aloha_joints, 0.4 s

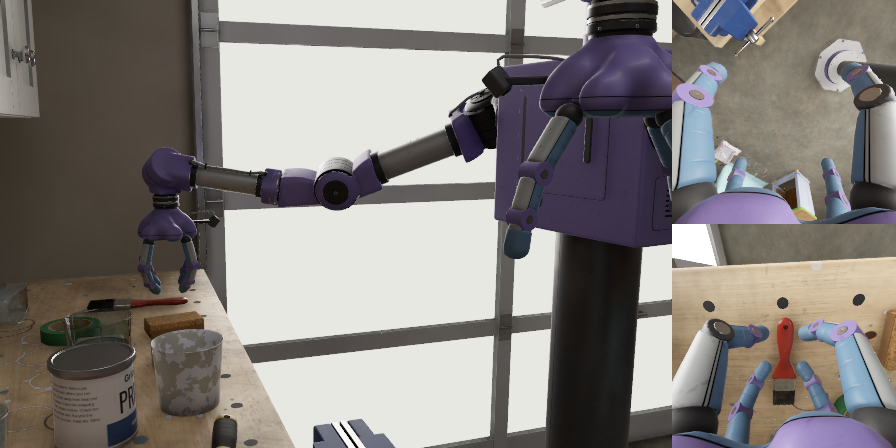R joints 56 34 39 61 -123 -19, 665 -654 53, 0 0 -100, 82 57 0, 65, tips 0 -42 179, 42 0 179, 0 42 179, -42 0 179. L joints -1 137 118 -70 81 -93, 444 406 319, 0 0 -100, 0 -100 0, 195, tips 0 110 179, 110 0 179, 0 -110 179, -110 0 179. Camera 936 834 420, -42 -89 -15, -90 43 0
[-0.025, 2.396, 2.054, -1.222, 1.419, -1.631, 1.00, 0.000, 0.110, 0.179, 0.110, 0.000, 0.179, 0.000, -0.110, 0.179, -0.110, 0.000, 0.179, 0.970, 0.596, 0.678, 1.063, -2.139, -0.329, 0.33, 0.000, -0.042, 0.179, 0.042, 0.000, 0.179, 0.000, 0.042, 0.179, -0.042, 0.000, 0.179]

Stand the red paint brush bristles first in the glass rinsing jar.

[-0.025, 2.395, 2.055, -1.222, 1.419, -1.631, 1.00, 0.000, 0.110, 0.179, 0.110, 0.000, 0.179, 0.000, -0.110, 0.179, -0.110, 0.000, 0.179, 1.000, 0.575, 0.570, 0.965, -2.016, -0.399, 0.33, 0.000, -0.042, 0.178, 0.042, 0.000, 0.179, 0.000, 0.042, 0.179, -0.043, 0.000, 0.179]
